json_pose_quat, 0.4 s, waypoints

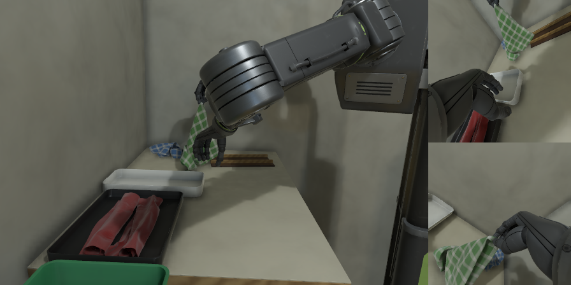R 593 -128 249, 30 9 -95, 91 26 31, 0, tips 14 38 102, 18 47 105, 4 46 104, -11 42 103, -24 44 92. L 422 134 124, 8 -7 -99, -91 41 -10, 37, tips 12 -15 104, 17 -64 105, 3 -64 105, -11 -65 102, -23 -66 92. Base. Camera 66 878 373, 41 -88 -24, -90 -43 2
{"right": {"position": [0.593, -0.128, 0.249], "rotation": [0.094, 0.595, 0.788, 0.128], "gripper": 0.000, "thumb": [0.014, 0.038, 0.102], "index": [0.018, 0.047, 0.105], "middle": [0.004, 0.046, 0.104], "ring": [-0.011, 0.042, 0.103], "little": [-0.024, 0.044, 0.092]}, "left": {"position": [0.422, 0.134, 0.124], "rotation": [0.014, -0.542, 0.839, -0.053], "gripper": 0.037, "thumb": [0.012, -0.015, 0.104], "index": [0.017, -0.064, 0.105], "middle": [0.003, -0.064, 0.105], "ring": [-0.011, -0.065, 0.102], "little": [-0.023, -0.066, 0.092]}, "base": [0.000, 0.000, 0.000]}

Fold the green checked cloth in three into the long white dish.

{"right": {"position": [0.558, -0.116, 0.307], "rotation": [0.111, 0.575, 0.795, 0.160], "thumb": [0.015, 0.050, 0.096], "index": [0.017, 0.037, 0.101], "middle": [0.004, 0.043, 0.103]}, "left": {"position": [0.418, 0.135, 0.123], "rotation": [0.020, -0.490, 0.869, -0.065], "thumb": [0.013, -0.015, 0.104], "middle": [0.004, -0.064, 0.105], "little": [-0.023, -0.067, 0.092]}}
